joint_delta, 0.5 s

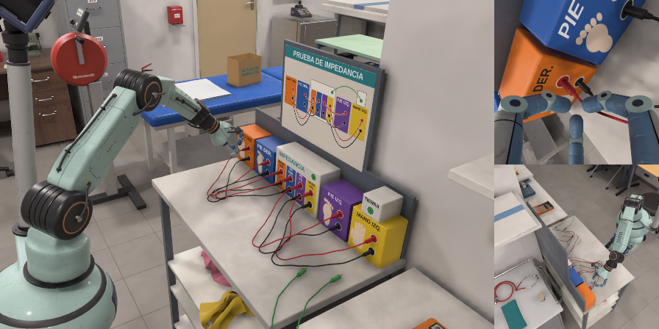R joints -35 43 75 118 -27 80, 651 361 960, 69 6 -72, -72 -2 -69, 17, tips 0 -16 132, 14 8 133, -14 8 132. Torso joints 258. Camera -59 -963 1677, 44 77 -47, 87 -49 1

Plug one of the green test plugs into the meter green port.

R493477532485497521500t500500500i500500500m500500500
